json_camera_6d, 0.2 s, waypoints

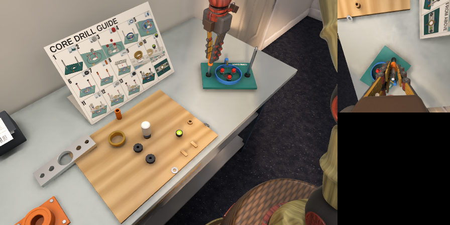R 169 -224 916, 2 62 78, -63 -60 50, 18. Camera 700, -1 -62 -78
{"arm": {"position": [0.169, -0.224, 0.916], "rotation": [-0.775, 0.506, -0.379, -0.632, -0.596, 0.495], "gripper": 0.018}}

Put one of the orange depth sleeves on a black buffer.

{"arm": {"position": [0.169, -0.205, 0.940], "rotation": [-0.775, 0.507, -0.378, -0.632, -0.600, 0.490], "gripper": 0.009}}
